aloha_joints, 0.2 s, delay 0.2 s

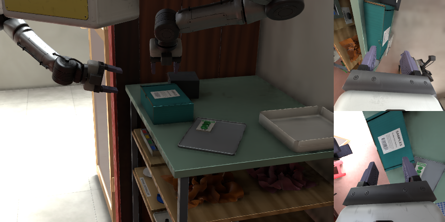R joints 73 35 -118 138 21 -71 -96, 329 -78 184, 41 29 -86, 57 -82 0, 60. L joints 40 49 -113 121 -68 -48 19, 302 97 119, 68 -68 -26, 18 -18 97, 60. Torso joints 477. Base. Camera -815 -748 563, 80 46 -37, 50 -86 1
[0.694, 0.863, -1.973, 2.120, -1.185, -0.845, 0.339, 0.64, 1.277, 0.618, -2.065, 2.401, 0.360, -1.244, -1.669, 0.64, 0.477, 0.000, 0.000, 0.000]

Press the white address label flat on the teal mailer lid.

done
